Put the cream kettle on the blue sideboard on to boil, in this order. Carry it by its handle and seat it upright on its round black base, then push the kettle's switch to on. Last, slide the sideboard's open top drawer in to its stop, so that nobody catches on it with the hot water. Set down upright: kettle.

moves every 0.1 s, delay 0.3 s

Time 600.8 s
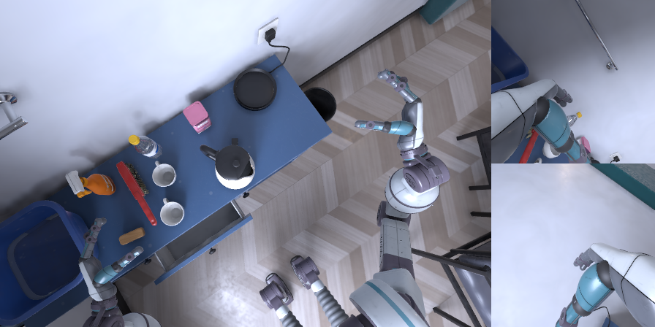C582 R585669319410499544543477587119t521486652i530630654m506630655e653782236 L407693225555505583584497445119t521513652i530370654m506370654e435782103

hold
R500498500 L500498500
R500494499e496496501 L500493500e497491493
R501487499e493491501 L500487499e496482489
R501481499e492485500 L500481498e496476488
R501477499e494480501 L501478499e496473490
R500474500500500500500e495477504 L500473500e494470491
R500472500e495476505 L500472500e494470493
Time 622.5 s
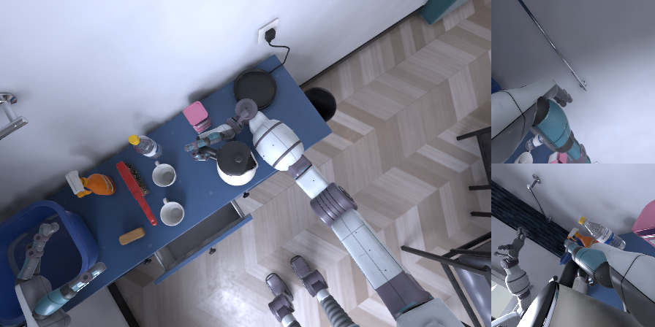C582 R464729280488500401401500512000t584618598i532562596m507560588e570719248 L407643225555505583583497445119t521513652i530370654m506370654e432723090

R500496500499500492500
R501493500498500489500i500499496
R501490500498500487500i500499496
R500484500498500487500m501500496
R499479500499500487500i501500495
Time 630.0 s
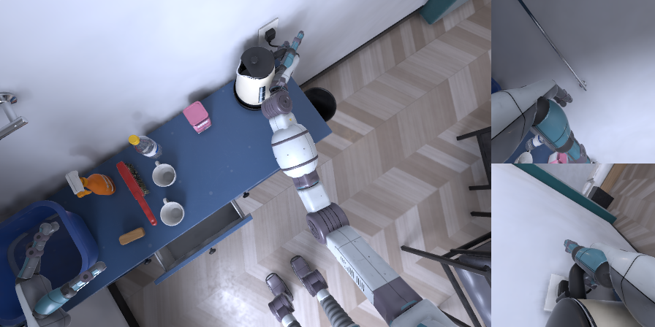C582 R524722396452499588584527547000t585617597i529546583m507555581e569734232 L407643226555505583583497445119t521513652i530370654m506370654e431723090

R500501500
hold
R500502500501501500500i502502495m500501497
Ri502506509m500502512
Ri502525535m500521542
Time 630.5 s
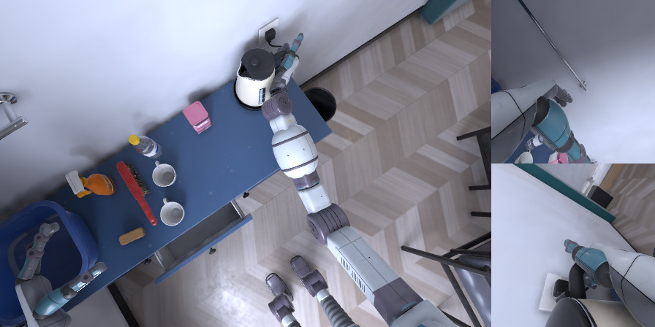C582 R524725395451500587584528547000t585617597i530546583m507555581e570734232 L407643225555505583583497445119t521513652i530370654m506370654e432723090

Ri504550545m500547554
R501502501498500502500t498500501i502552536m500546541
Ri501530513m500530516
Ri500513502m500514503
hold
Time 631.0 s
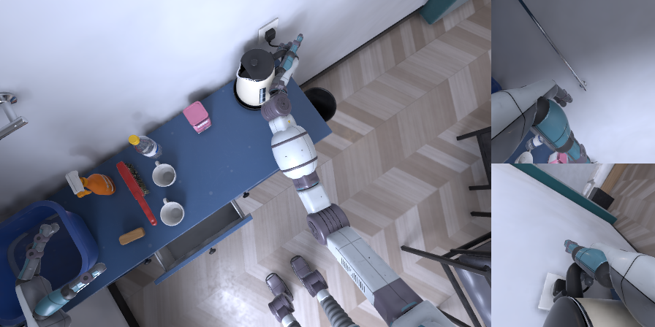C582 R524725395452498588584526547000t584618598i532578623m507582629e570734232 L407643225555505583583497445119t521513652i530370654m506370654e432723090

Rm500504501
hold
R501500500
R507499497
R514499492t500501500
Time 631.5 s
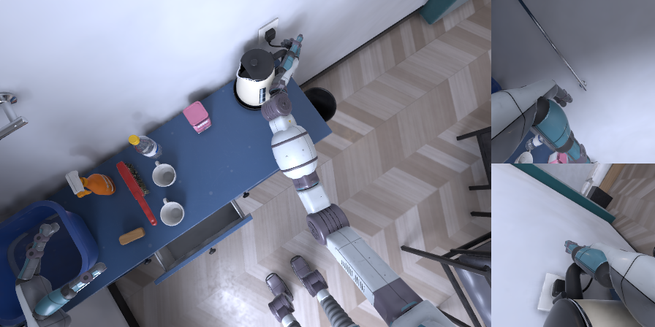C582 R524725395452499588584528547000t583618598i533601629m507605637e569734231 L407643225555505583583497445119t521513652i530370654m506370654e432723090

R523499486
R529498480
R532497477
R529497477
R523497482t500499500
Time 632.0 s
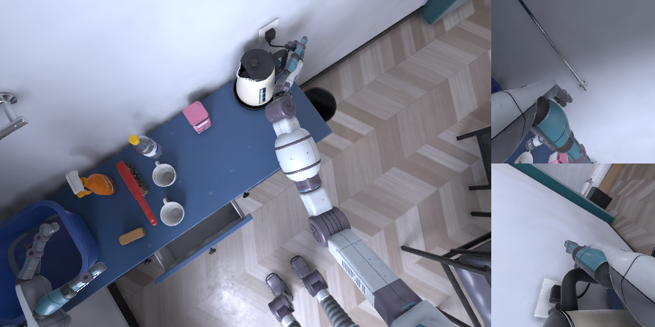C582 R531725391452499588584528546000t583618599i533601629m507605637e574740226 L407643225555505583583497445119t521513652i530370654m506370654e432723090

R516499487
R509499493
hold
hold
hold
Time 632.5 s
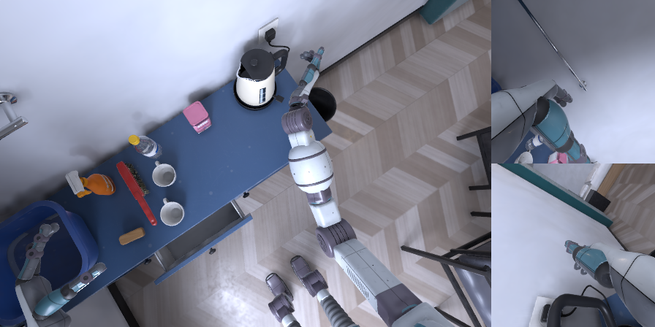C582 R543724381452499588584528546000t583618598i533601629m507605637e581747217 L407643225555505583583497445119t521513652i530370654m506370654e432723090

hold
hold
hold
R499500500
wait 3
Rt500501500i500503502m500501500
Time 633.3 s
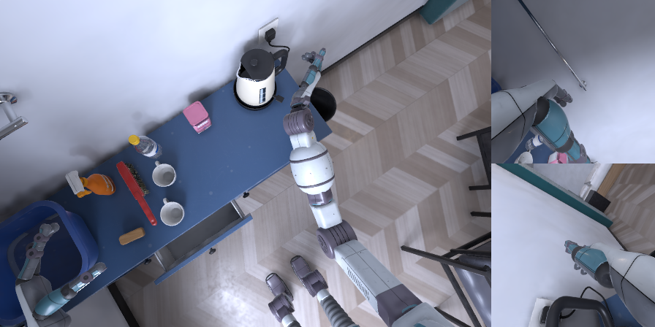C582 R543724381452499588584528546000t583617598i533601629m507605637e581747217 L407643225555505583583497445119t521513652i530370654m506370654e432723090

Rt498503498i501521509m500512506
Rt495506496i503549507m500539511
Rt494507495i503559497m500562503
Rt492507496i503548487m500563488
Rt492505498i502526485m500542482
Rt494503498i501512490m500521484
Rt498501500i499500500m500506494
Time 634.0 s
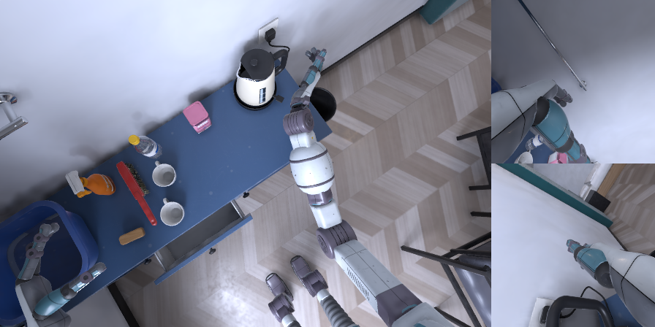C582 R543724381452499588584528546012t579624594i536656635m507656647e581747217 L407643225555505583583497445119t521513652i530370654m506370654e432723090

Rt502491507i492473521m499475516
Rt498475514i488433535m499412522
Rt484459515i491400526m501377483
Rt462450505i497416510m503400447
Rt450451498i500451498m503453444
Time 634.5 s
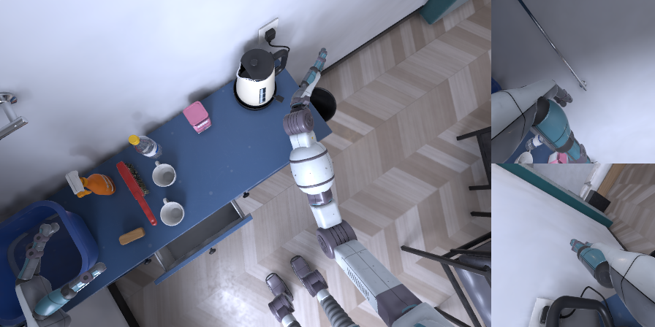C582 R543724381452499588584528546023t576622597i532659637m506672641e581747217 L407643225555505583583497445119t521513652i530370654m506370654e432723090

Rt451449498i500485497
Rt453451496i499496499m500499491
Rt458452490i499497499
R499503496499499499500t461453488i499496499
R498508488496498497500t460451488i498495499
